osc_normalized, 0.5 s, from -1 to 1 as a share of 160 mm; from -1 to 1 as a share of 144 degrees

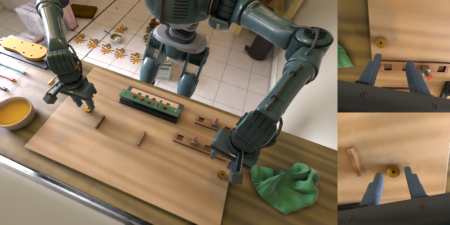R 554 -95 901, 0 1 -100, 17 -99 -1, 40. L 525 416 955, 0 -1 -100, -7 -100 1, 46. Base. Camera 774 316 1486, -50 -19 -84, -46 88 8

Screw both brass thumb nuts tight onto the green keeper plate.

[0.000, 0.000, 0.000, 0.000, 0.000, 0.000, 0.27, 0.057, 0.172, -0.302, -0.002, 0.001, 0.026, 0.17, 0.000, 0.000, 0.000]
